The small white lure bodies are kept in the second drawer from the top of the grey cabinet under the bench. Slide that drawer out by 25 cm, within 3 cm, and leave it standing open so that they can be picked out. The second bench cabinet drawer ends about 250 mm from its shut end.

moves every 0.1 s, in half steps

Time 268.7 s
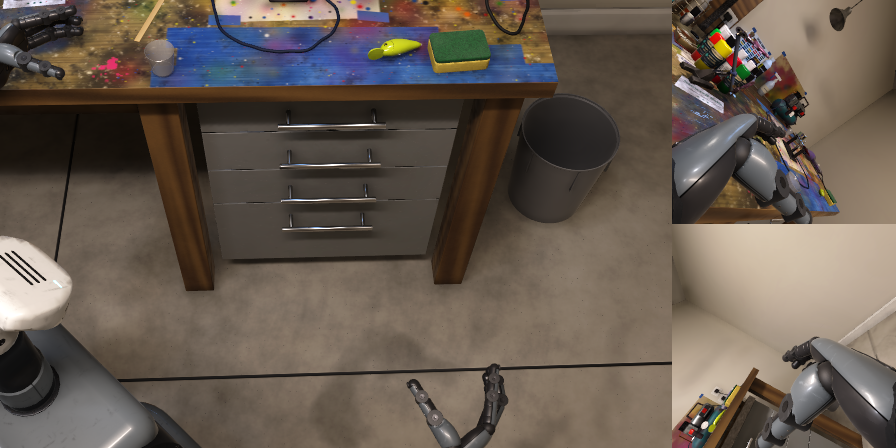C559 R549784354480483596598502521096t517487622i529606624m506607625r482607621e474799238 L399741471600496499499502400096t517513622i529394624m506393625r482393621e340816395

hold
R496502508499500496500t500506502i499494501m500494500r501494500
R491508521498498491500t500511502i499489501m500488500r501488500
R484514537496498485500t500512501i499489501m500488500r501488500
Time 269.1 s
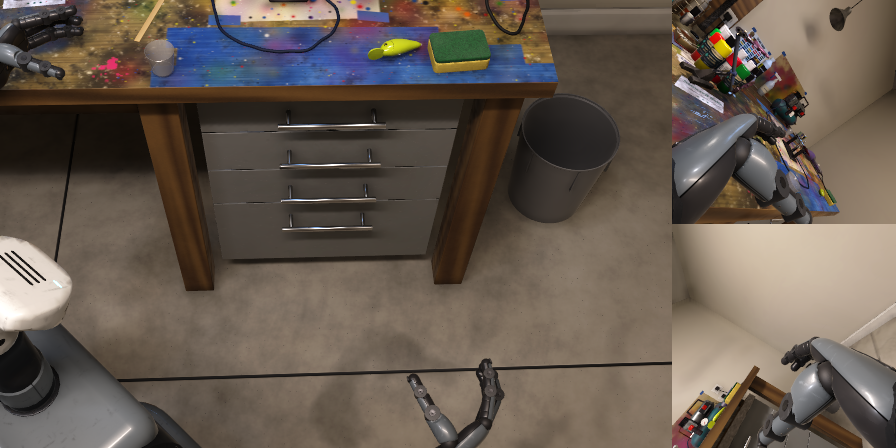C559 R547786357478485596598498522086t517495624i528597625m506599625r483598621e474800239 L399741471600496499499502400096t517513622i529394624m506393625r482393621e340816395

R477520553495496478500t500511500i499488500m500488500r501489500
R473524567493496472500t500510500i499488500m500488500r501488500
R467528579490496466500i500495500m500493500r501494500
R464528585489494465500t500510500i500497500r501494500
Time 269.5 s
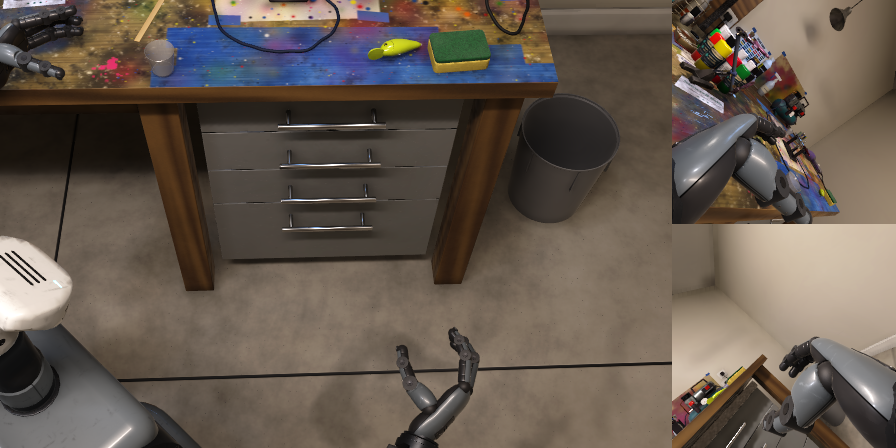C559 R540791372473495596594478525063t517506624i527586625m506587625r484587621e477809249 L399741471600496499499502400096t517513622i529394624m506393625r482393621e340816395

R461526587490494464500t500501500i500498500m500498500r500498500
R463526586490494464500t500503500i500497500m500496500r500497500
R463526586489494465500t500507500i500495500
R463526586489494465500t501519498i499490499m500494499
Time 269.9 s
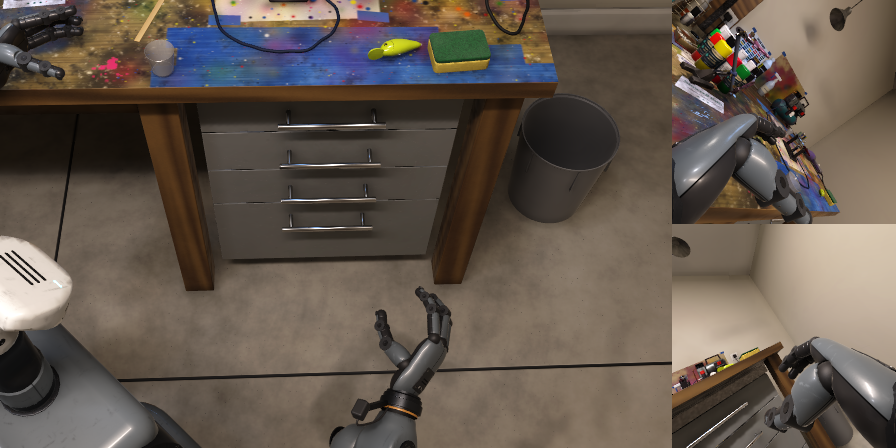C559 R532797391470510595584455531053t517513624i527582625m506583625r484584621e481817261 L399741471600496499499502400096t517513622i529394624m506393625r482393621e340816395

R464526588490494464500t500501500i500499500m500499500
R464524588492496465500t500494500i500503500m500501500
R464524588490496466500
R464524588489494465500
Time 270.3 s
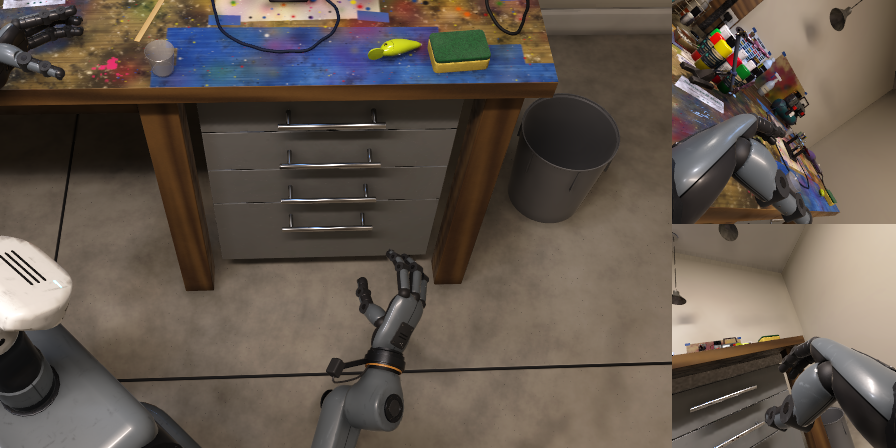C559 R523803410471523593568437537054t517512624i527582625m506583624r484583621e485822276 L399741471600496499499502400096t517513622i529394624m506393625r482393621e340816395

R464524588490494464500
R465524589490494464500
R465524589490494464500
R467526588489496465500
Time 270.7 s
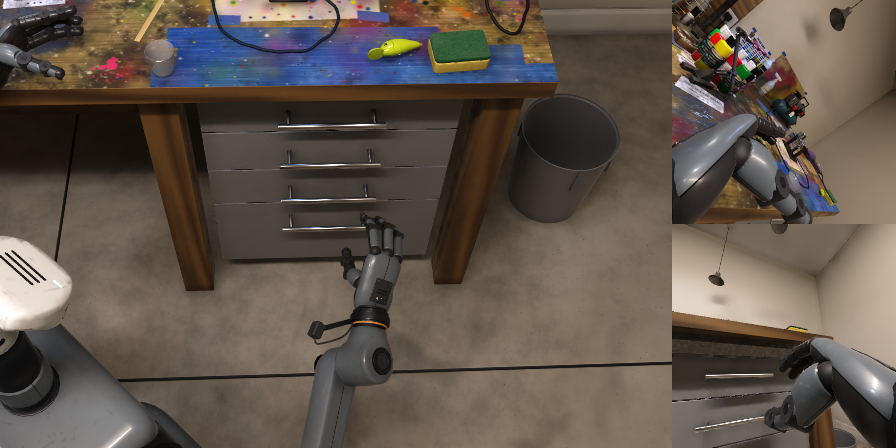C559 R515809429475537590547424544055t517511624i527583625m506583624r484583621e489824292 L399741471600496499499502400096t517513622i529394624m506393625r482393621e340816395

R468526587489496465500
R469526588490494464500
R471528590492494465500
R471530590490496466500
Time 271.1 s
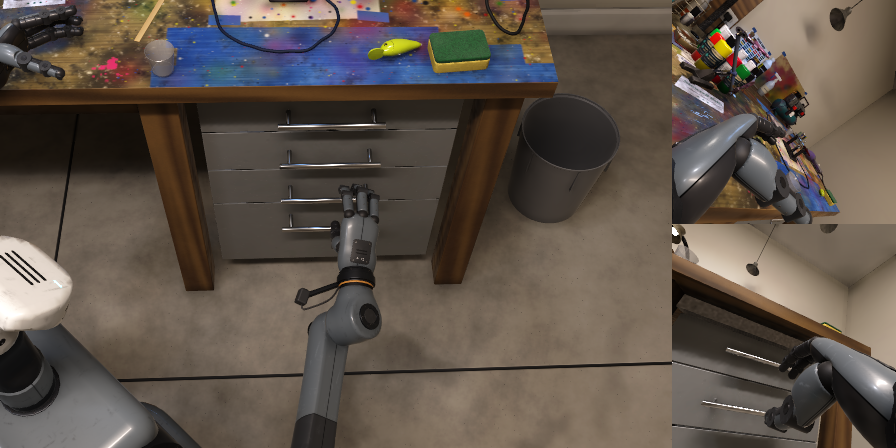C559 R509816448483548586523417551055t517511624i527583625m506583624r484583621e491822308 L399741471600496499499502400096t517513622i529394624m506393625r482393621e340816395

R474530590490496464500e494484586
R478530583490494466500e491480583
R485528573493496472500e491478573
R491522555493498480500e492480556
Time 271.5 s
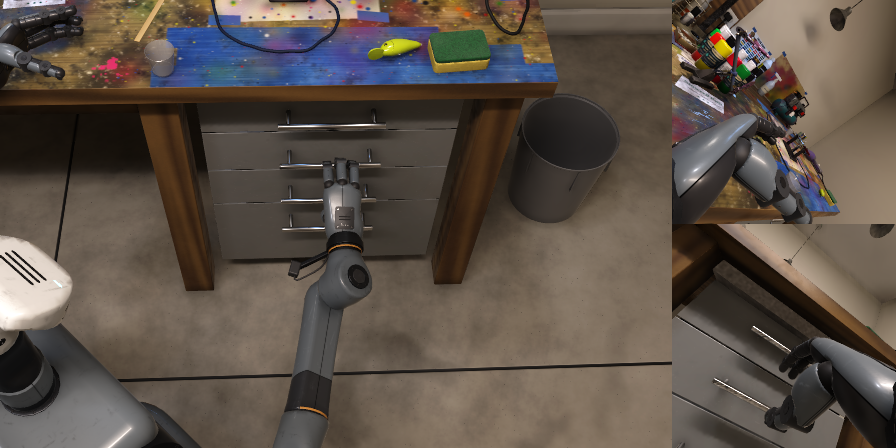C559 R504822465493556583502417556055t517511624i527583625m506583624r484583621e489818326 L399741471600496499499502400096t517513622i529394624m506393625r482393621e340816395

R495516535496498485500
R498510520498498491500
hold
hold
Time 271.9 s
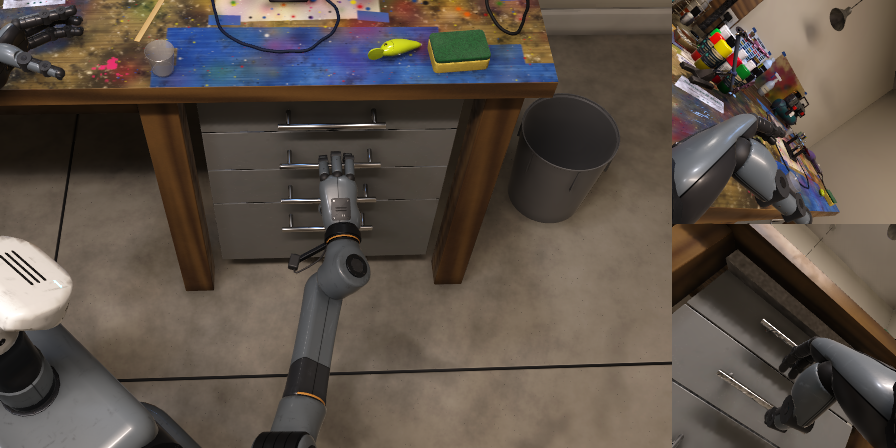C559 R504824469495557582496418557055t517511624i527583625m506583624r484583621e488816332 L399741471600496499499502400096t517513622i529394624m506393625r482393621e340816395

hold
R501502502t500501500i500499500
R502508512t500505500i500495500m500495500r500495500
R504514523
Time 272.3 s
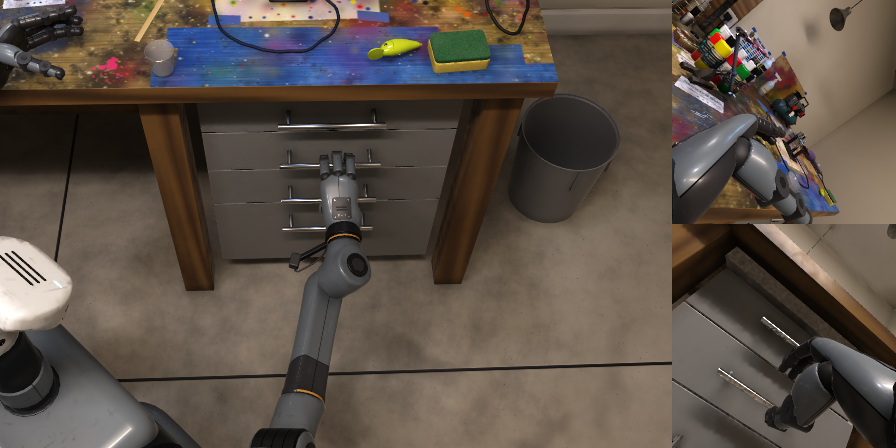C559 R504825471495557582497418557051t517513624i527580625m506581624r484581621e488816333 L399741471600496499499502400096t517513622i529394624m506393625r482393621e340816395

R503522534t500505500i500495500m500495500r500495500
R502528543t500504500i500495500m500495500r500495500
R499530545t500504500i500495500m500495500r500495500
R499530543t500504500i500495500m500495500r500495500e486454561
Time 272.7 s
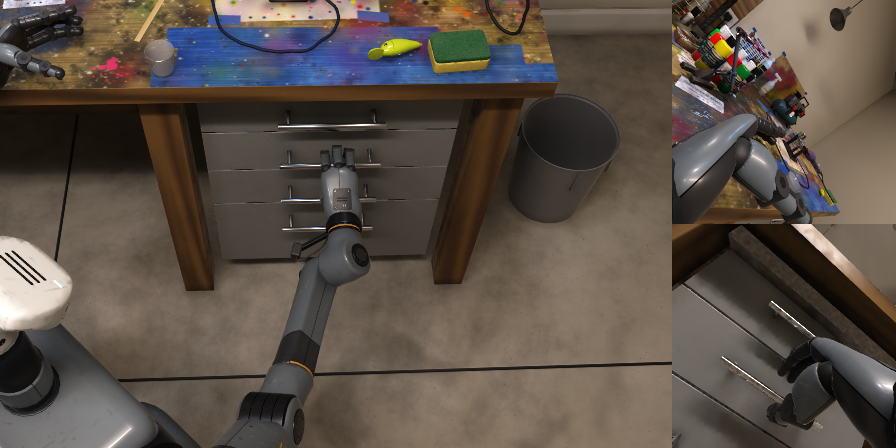C559 R505830479495557582497418557041t517518624i526575625m506575624r485576621e483810345 L399741471600496499499502400096t517513622i529394624m506393625r482393621e340816395

R500526537t500504500i500495500m500495500r500495500e494450555
R499522530t500504500i500495500m500495500r500495500e493450550
R500516521t500504500i500495500m500495500r500495500e491454542
R500508513t500505500i500495500m500495500r500494500e490462532
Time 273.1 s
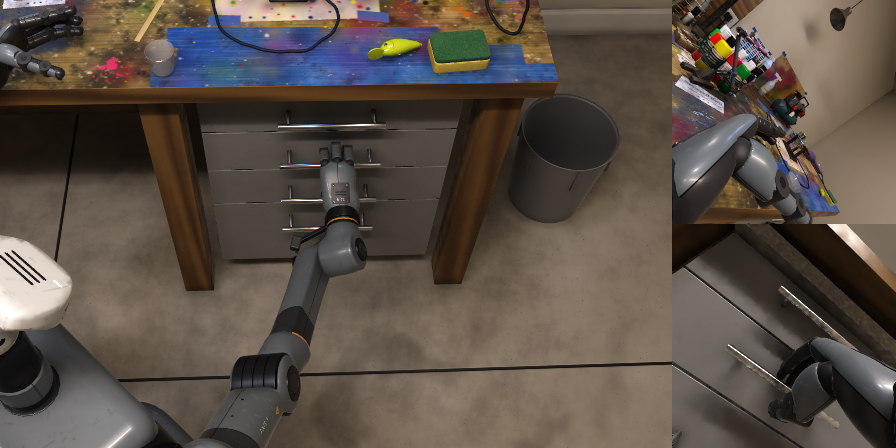C559 R504835485495557582497418557030t517522624i526569625m506569624r485570621e481799356 L399741471600496499499502400096t517513622i529394624m506393625r482393621e340816395

R500504506t499505500i500495500m500495500r500494500
R501502502t499505500i500495500m500495500r501494500
Rt500505500i500495500m500495500r501494500
Rt500505500i500495500m500495500r501494500
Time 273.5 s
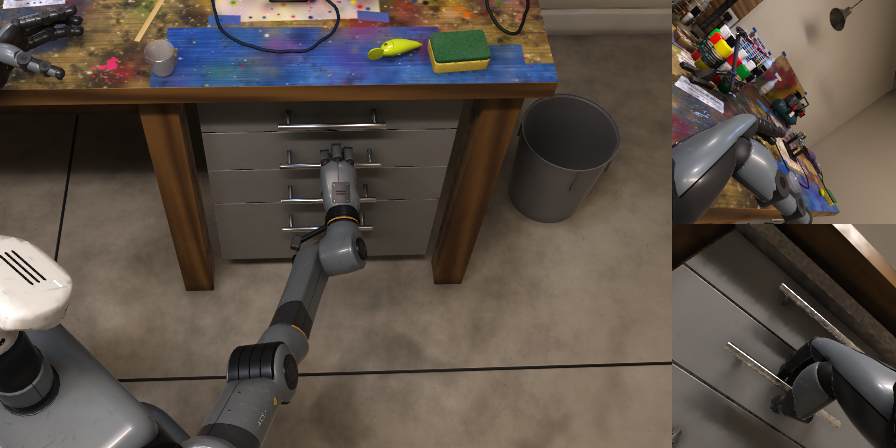C559 R505836486495557582497418557017t517529624i525562625m506562625r486561621e480795359 L399741471600496499499502400096t517513622i529394624m506393625r482393621e340816395

Rt500506500i499495500m500495500r501494500
Rt500506500i499495500m500495500r501494500
Rt500506500i499494500m500495500r501494500
Rt500506500i499494500m500495500r500495500
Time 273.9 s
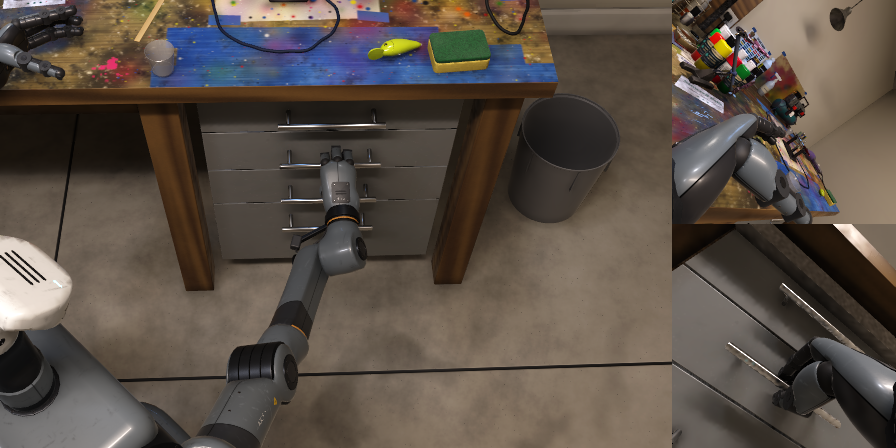C559 R505836486495557582497418557005t517535624i524557625m506557625r487555622e480795359 L399741471600496499499502400096t517513622i529394624m506393625r482393621e340816395

Rt500506500i499495500m500495500
Rt500506500m500496500r500499499
Rt501510496i499493497m500498498r500496498
R500500497t503521491i499487494m500496497r500495498
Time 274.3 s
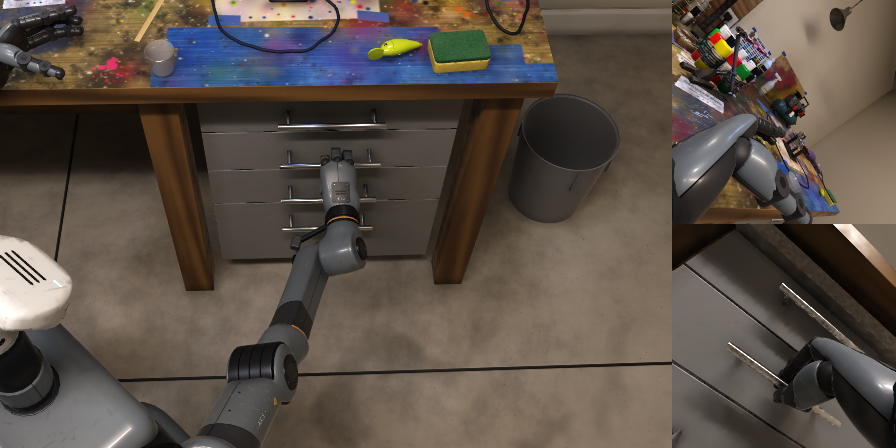C559 R505836486495557582497418557000t517539624i524554625m506552624r487553621e480795359 L399741471600496499499502400096t517513622i529394624m506393625r482393621e340816395

R501500492t504529485i499482491m500494496r500495498
R503498485t504527487m500495497r500495498
R504496476500502500500i499482492m500494498r500494497
R505494462t504526487r500495498e524562433
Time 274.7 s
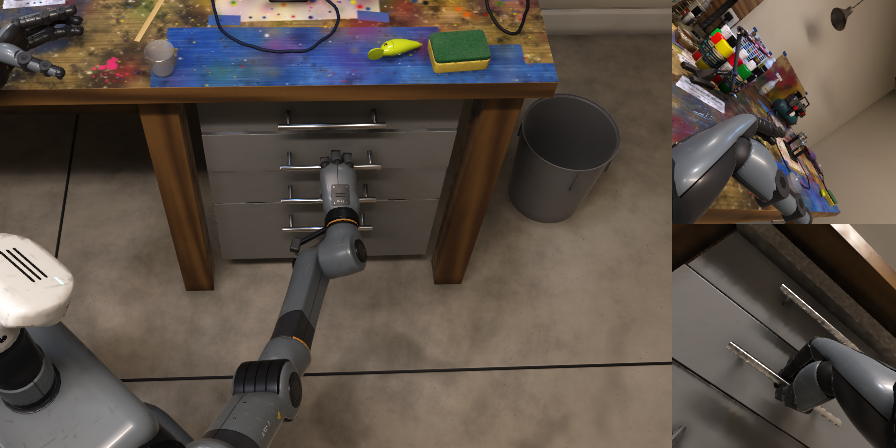C559 R504836485495558582497418558000t516542623i524553625m506551623r487554622e481801354 L399741472600496499499501400096t517513622i529394624m506393625r482393621e340816395

R506494445m500494497e532568416
R505494431
R507494424
R507494415
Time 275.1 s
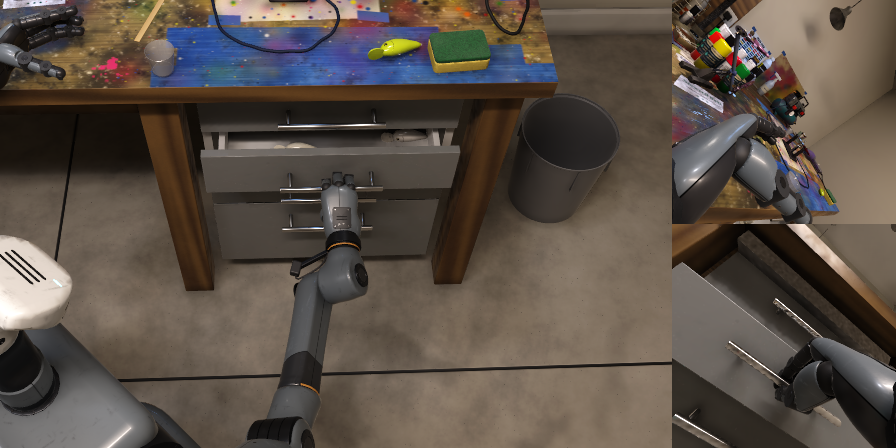C559 R505836470496558581497418558000t516542623i524552624m506550623r487553621e487814336 L400741471600496499499501400096t517513622i529394624m506393625r482393621e340816395

R508494407
R507494405
R507494405
R508494404
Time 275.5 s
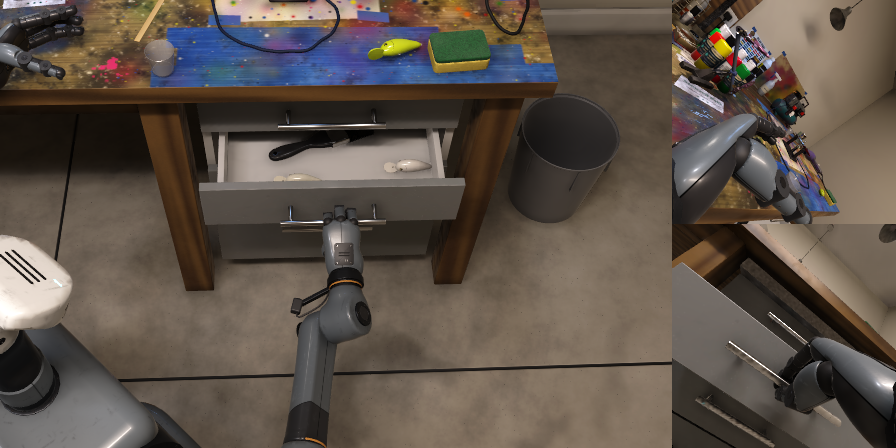C559 R506836450496558581497418558000t516542623i524552624m506550623r487553621e490821316 L399741471600496499499501400096t517513622i529394624m506393625r482393621e340816395

R509494401
R508494410 L500498497
R509494420
R507494434
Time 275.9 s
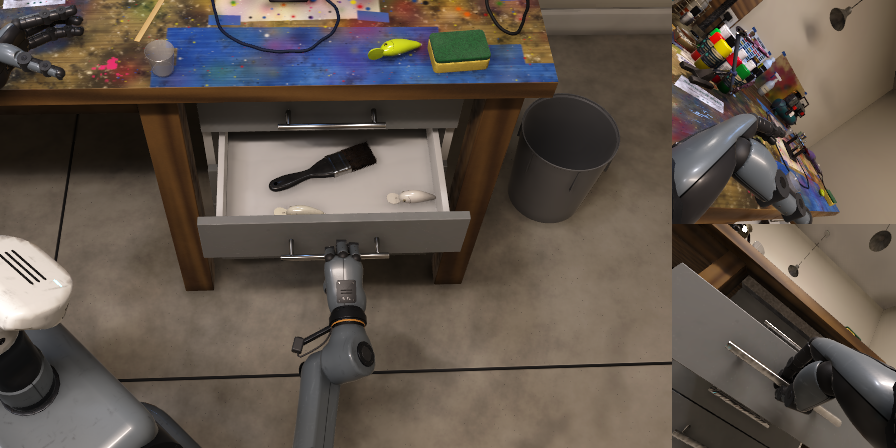C559 R507836434495558582497418558000t516542623i524552624m506550623r487552621e492823297 L399741471600496499499502400096t517513622i529394624m506393625r482393621e340816395

R508494444
R507494458
R507494471
R506494479
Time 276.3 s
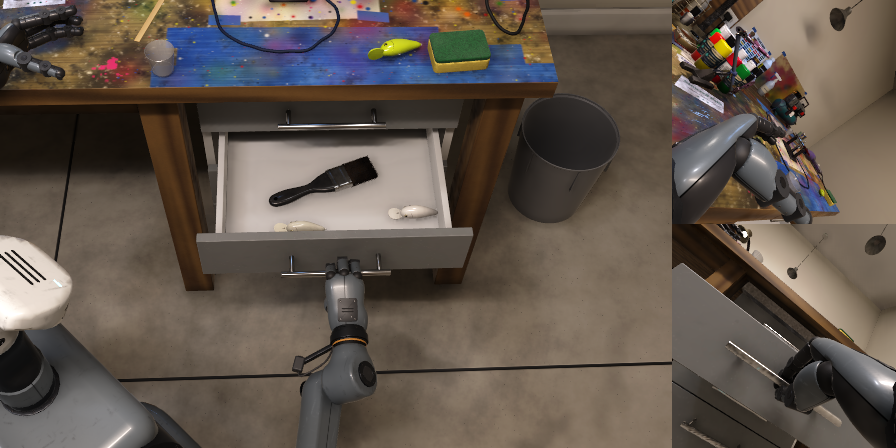C559 R507836425495558582497418558000t516542623i524552624m506550623r487552621e491822288 L399741471600496499499502400096t517513622i529394624m506393625r482393621e340816395

R506494485
hold
R506494495i499484493
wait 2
Rt502514495i499491497m500498499r500498499
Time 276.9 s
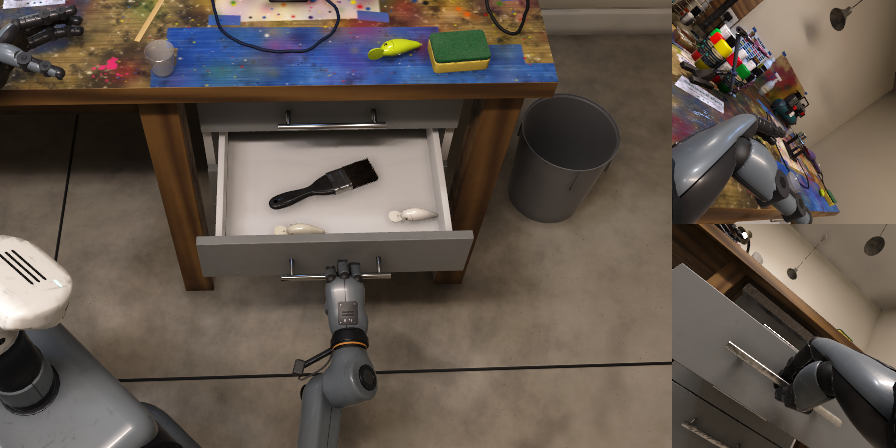C559 R507836424495558582497418558000t516542623i524552625m506550623r487552621e491822287 L399741471600496499499502400096t517513622i529394624m506393625r482393621e340816395

R506492495t500499500i500499500m500499500r500499500
Ri500501500m500501500r500501500
R506492495t500499499i500501499m500502499r500502500
R503494495t499500499i500502499m500503499r500503500
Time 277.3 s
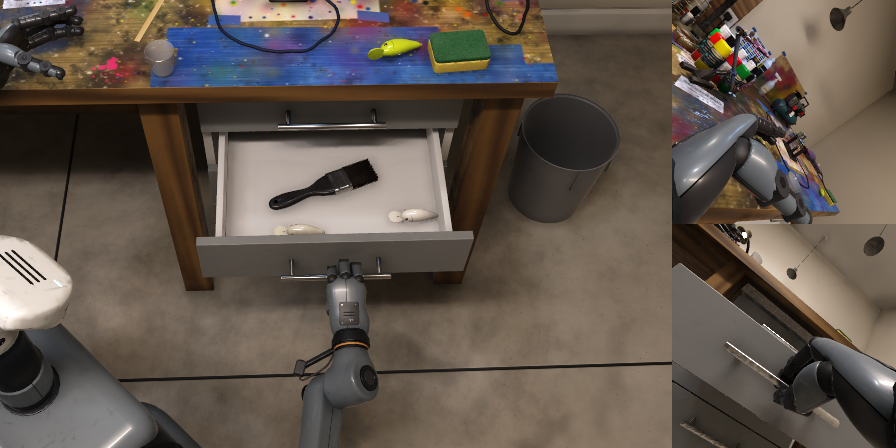C559 R508836424495558582497418558000t517537623i524554625m506552623r487555622e492822286 L400741471600496499499502400096t517513622i529394624m506393625r482393621e340816395

R500494494t500499500i500503500m500503500r500503500
R501492492t500493500i501511500m500509500r499507500
R501488489t500485500i501516500m500512500r499512499
R501482476500502500500t501477499i502516500m500519500r498518498
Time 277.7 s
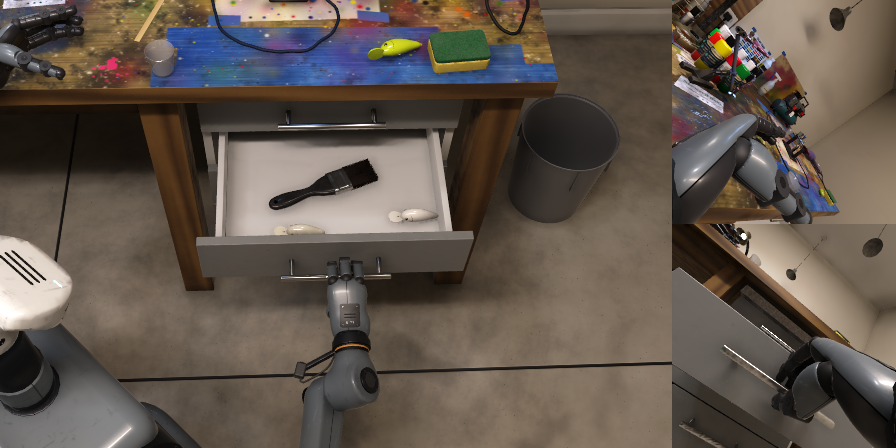C559 R508834422496558582498418558021t516528623i525567624m506563623r486564621e492822285 L400741471600496499499502400096t517513622i529394624m506393625r482393621e340816395

R502476462500504503500t500479500i502517500m500517501r499515499
R502466443499506508500t500483500i501516500m500517501r499515500
R505458431500508513500t500492501i501511500m500513501r499512501
R502458428502510514500t500497500
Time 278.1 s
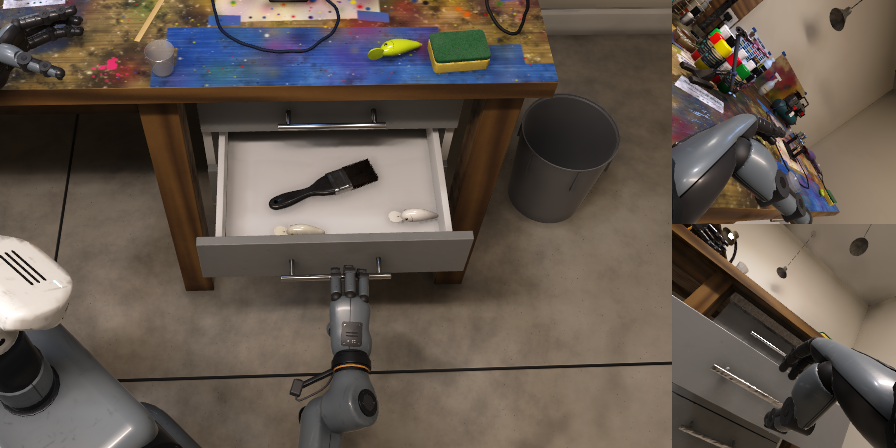C559 R509826409496558582506419558059t517508624i527584625m506583625r484583621e491819273 L399741471600496499499502400096t517513622i529394624m506393625r482393621e340816395

R502462433500510513500
R502470449499506511500m500501500
R503480466501504507500
R501492483
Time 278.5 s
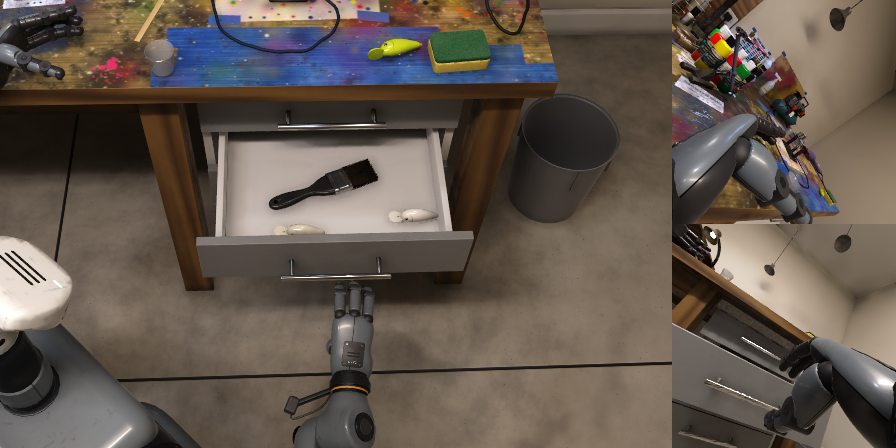C559 R509821399495557582514419557060t517509623i527585625m506585625r484585621e487815262 L399741471600496499499502400096t517513622i529394624m506393625r482393621e340816395

hold
hold
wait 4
R500498500
hold
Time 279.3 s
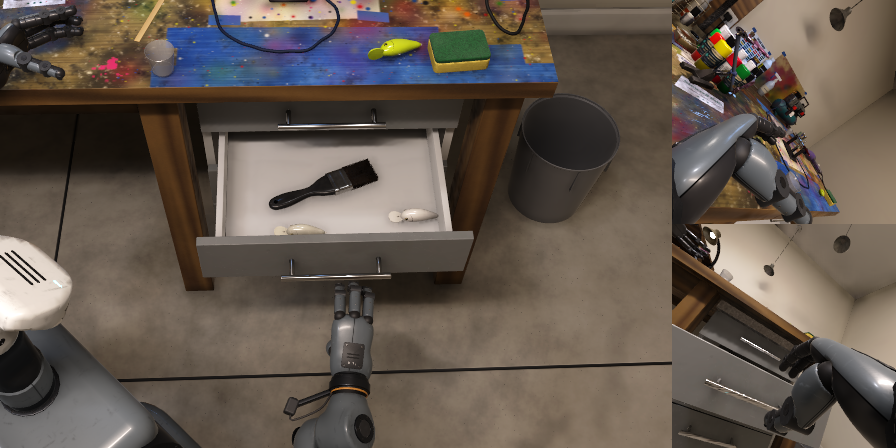C559 R509820399496557582514419557060t517508623i527585625m506585625r484585621e486815261 L399741471600496499499502400096t517513622i529394624m506393625r482393621e340816395

hold
hold
hold
hold
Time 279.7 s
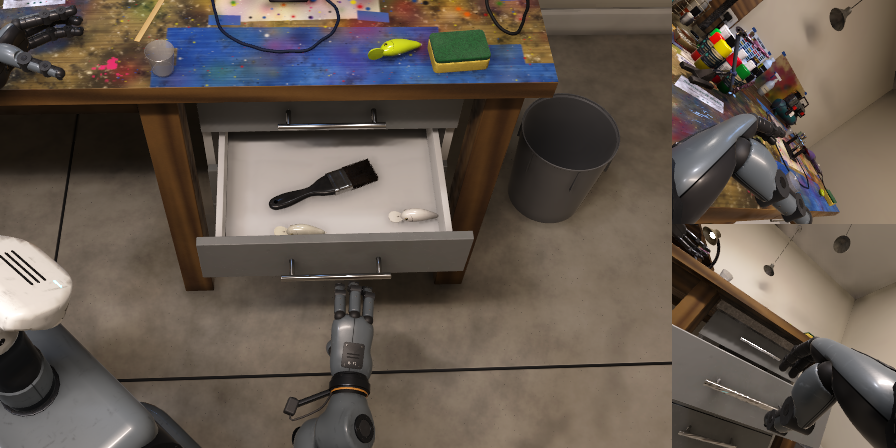C559 R509820399496557582514419557060t517508623i527585625m506585625r484585621e486815261 L399741471600496499499502400096t517513622i529394624m506393625r482393621e340816395

hold
hold
hold
hold
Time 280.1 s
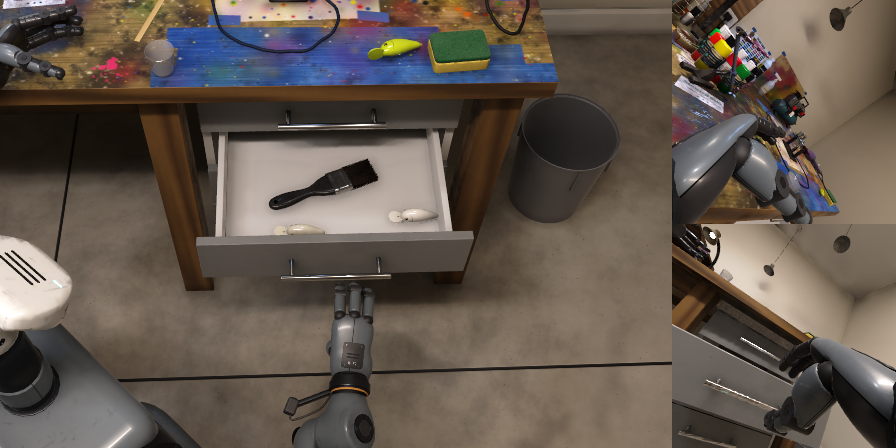C559 R509820399496557582514419557060t517508623i527585625m506585625r484585621e486815261 L399741471600496499499502400096t517513622i529394624m506393625r482393621e340816395

done
